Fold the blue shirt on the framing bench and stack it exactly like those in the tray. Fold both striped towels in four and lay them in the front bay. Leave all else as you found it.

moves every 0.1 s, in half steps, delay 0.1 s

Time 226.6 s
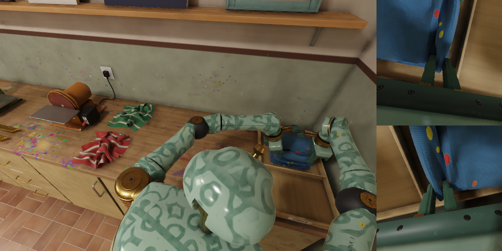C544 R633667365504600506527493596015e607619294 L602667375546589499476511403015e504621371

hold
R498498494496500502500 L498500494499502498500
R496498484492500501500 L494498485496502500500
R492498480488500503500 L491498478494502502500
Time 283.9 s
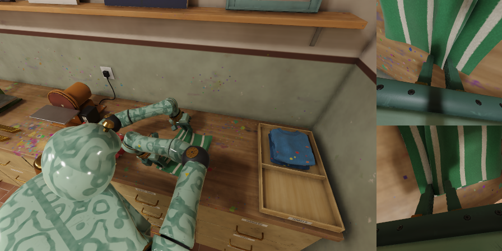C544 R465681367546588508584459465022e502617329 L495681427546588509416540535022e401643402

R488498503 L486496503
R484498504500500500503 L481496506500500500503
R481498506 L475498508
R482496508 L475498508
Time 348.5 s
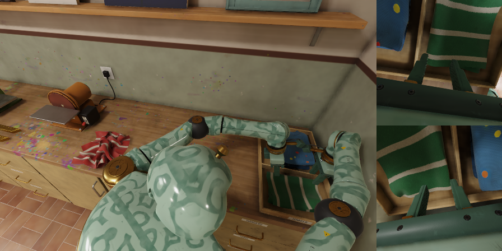C544 R627668343497600497527504596042e587616285 L591668353527596489472497404042e504619369

R499544507502500499500 L498544512502500499500
R499546507 L500546511
R501528502 L502528504
R499518498 L499518498
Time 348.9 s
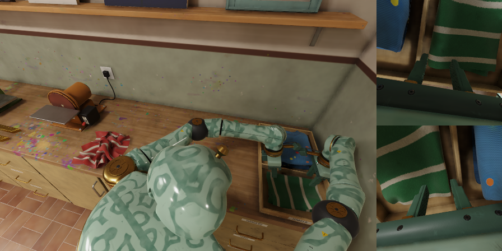C544 R627675344498600497527503596042e587620285 L591675355528596490472498404042e504623370

R497518499 L497518499
R498520501 L498520501
R500520500 L500520500
R499520498 L499520498
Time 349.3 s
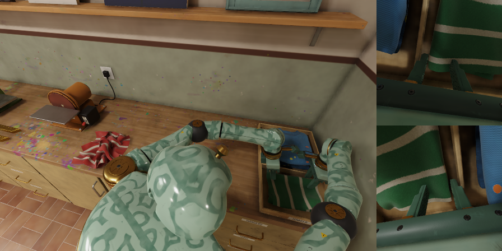C544 R627679344498600498527503596042e587622285 L591679355528596490472498404042e504625370

R499518498 L499518498
R499510498 L497512499
hold
R500510500 L500506500
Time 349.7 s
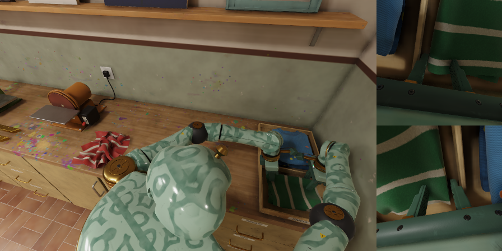C544 R627682344498600498527503596042e587624285 L591682355528595490472498404042e504627370

hold
hold
R499510498501500502494 L499506498500500500492
R498508496501500502488 L498504496500500500490
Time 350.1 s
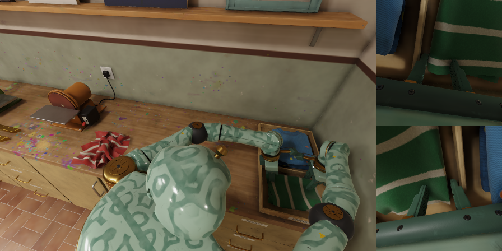C544 R627682344498600498527503596042e587624286 L591682355528595490472498404042e504627370

R498508494 L498504494502500499494
R498508496500500500492 L498504494503500501490
R498508494 L498504494
R500508494501500502493 L498504494501500502494
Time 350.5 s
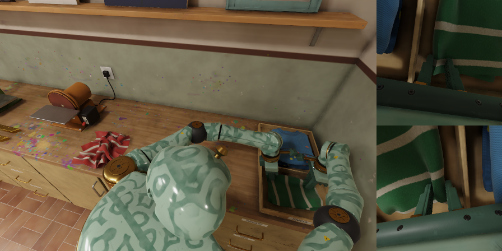C544 R627682343498600497527503596024e589623283 L590682354528595490472498404023e503627371

R499508492 L498504494
R499508492500502500491 L498504494500500500494
R499508492500502500491 L499504492
R499508492 L499504492500500500496
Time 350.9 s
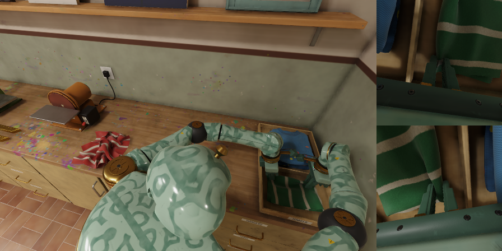C544 R626682342497600498527503596015e591622281 L590682353528595490472498404012e503627371

R501508491 L497504493
R501508491500500500493 L497504493
R499508492 L498504494
R499506492 L498504494
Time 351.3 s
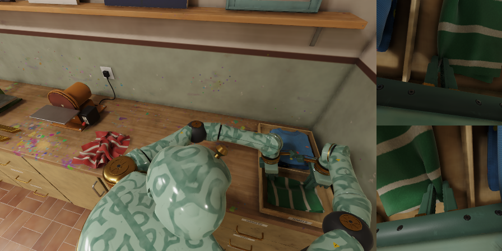C544 R626682341497600498527503596014e592622279 L590682352529595490472498404007e503627371

hold
L498504496
R500508496
hold
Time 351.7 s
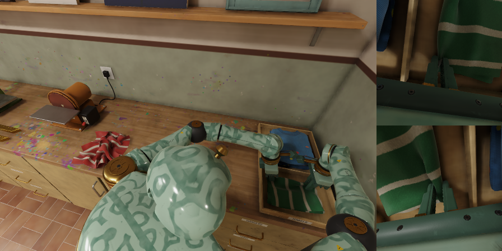C544 R626681340498600498527502596014e593621278 L589682351529595490472498404007e503627371

hold
hold
R501486493 L499484492e501482497
R499466487498500501500 L497464486
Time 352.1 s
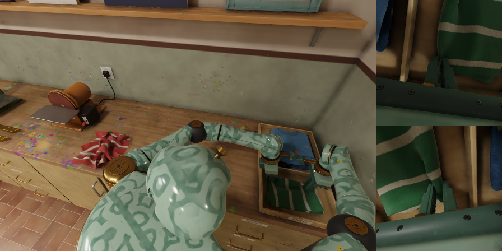C544 R626681340498600498527503596014e593621277 L589682351529595490472498404007e503627371

R498450484 L495448483
R494448485 L491446484
R495448487 L492448486499500503500
R497448488 L495448487
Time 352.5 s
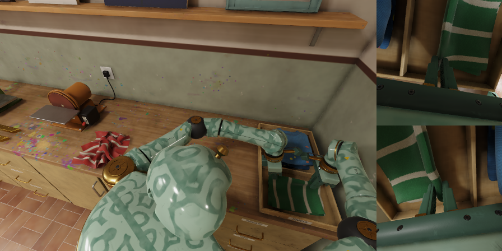C544 R625672337498600498527503596013e595616274 L588672348529595490472498404007e503620371

R497442488 L497444486
R498436490 L495438489502500499500
R498432494502500499500 L495434493
R499436498 L497436497502500499500
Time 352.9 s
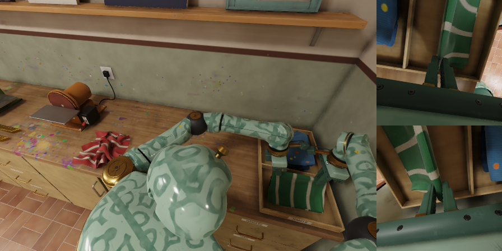C544 R625662335497600498527503596013e595609272 L588662346528596490473498404007e503614370

R503452512506500498500 L502452510506500498500
R509468527509500496500 L509466527510498498500
R511478537511500495500 L511476537510496498500
R512478539512500497500 L512478539510496498500
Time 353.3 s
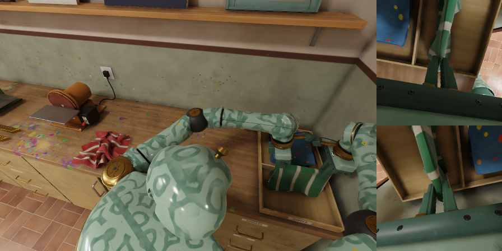C544 R626651338499600503527498596013e592604273 L589651349529596495474503404007e503608368

R512478539512500497500 L511478537509496496500
R510478535509500496500 L510478535509498496500
R507486523 L505486524507498497500
hold
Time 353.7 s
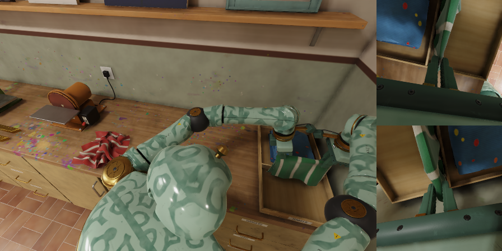C544 R628646346500600510527491596013e586605282 L591647357531595502476510403007e504606366

R500500500502500499500
hold
hold
hold
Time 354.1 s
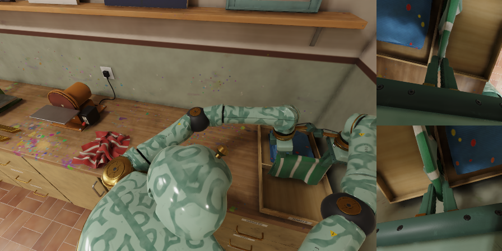C544 R628646346501599511527490596013e585606284 L591646357531595503476511403007e504606366

hold
hold
R499498498
hold
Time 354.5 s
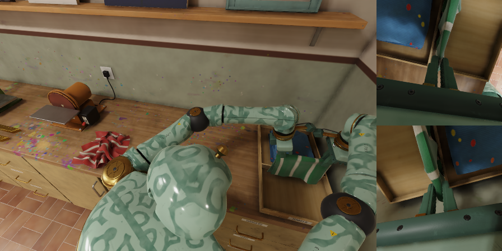C544 R628647347501599511527490596013e585606284 L591646357532595503476511403007e504606366

hold
hold
hold
hold
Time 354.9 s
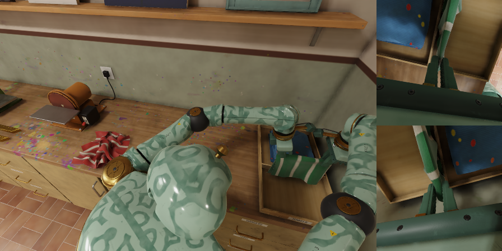C544 R628646347501599511527490596013e585606284 L591646357532595503476511403007e504606366

hold
hold
hold
hold
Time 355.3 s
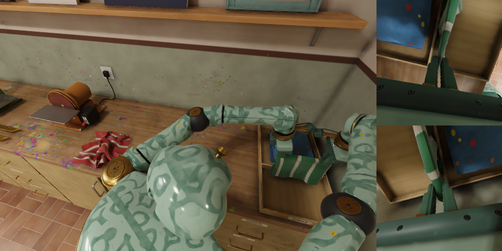C544 R628646347501599511527490596013e585606284 L591646357532595503476511403007e504606366

R502510506502500499500 L500508506502500499500
R503520514506500498500 L503520514506498498500
R505526517507500497500 L505526517508498499500
R503524514 L503526514506498500500
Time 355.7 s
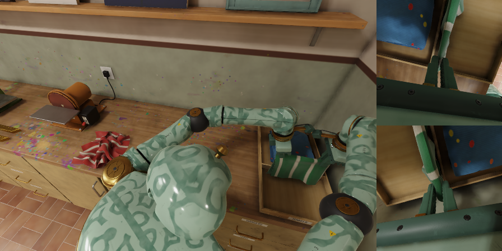C544 R629649348502599513527487595013e585607284 L592649359532595505477513404007e503607367

R497526497500500500500 L499526498500500500500e498506505
R493526483494500502500 L493526483494502500500
R493526473491500504500 L491524473490502502500
R490524471491500504500 L490526471489502505500
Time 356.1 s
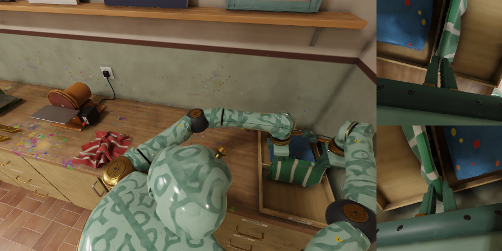C544 R629654348502599512527488595013e588609281 L592654359532595505477513404007e503609368

R489526472488500503500 L489526472489504505500
R490526470488500503500 L489528472490504502500
R488528466488500503500 L489528468488504503500
R488528461487500505500 L487528464486504503500
